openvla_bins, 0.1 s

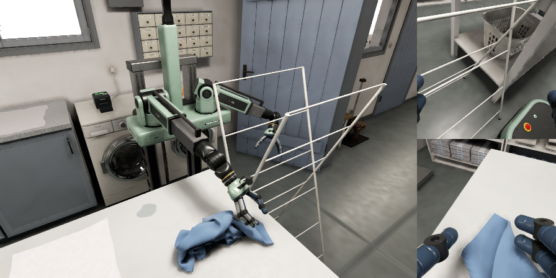R 176 270 820, 60 77 -22, -62 28 -73, 60, tips 0 -39 145, 12 38 146, -12 38 146. L 369 66 1447, -29 86 -42, -96 -26 11, 126, tips 0 75 145, 12 -74 147, -12 -74 147. Camera 1583, -2 -88 -48

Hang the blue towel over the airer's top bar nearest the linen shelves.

128 131 130 128 128 128 122 128 128 128 128 128 128 128 128 128 128 128 128 128 128 128 255 128 128 128 128 128 128 128 128 128
